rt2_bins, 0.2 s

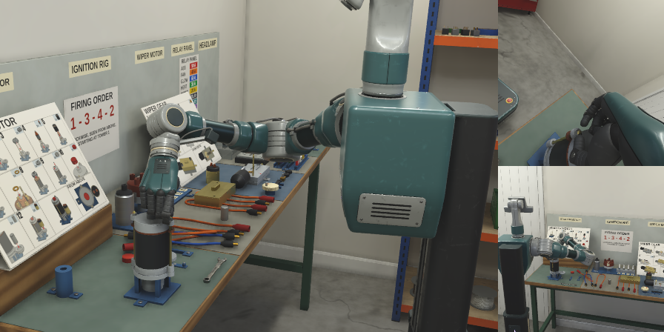R 462 -135 177, 0 -1 -100, -12 99 -1, 6, tips 17 32 106, 18 63 108, 6 43 74, -9 40 66, -21 39 59. Base. Camera 158 1017 656, 11 -95 -28, -99 -13 4

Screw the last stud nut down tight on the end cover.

0 127 129 127 129 128 204 238 128 128 128 128 128 128 128 128 128 128 128 128 128 128 128 128 128 128
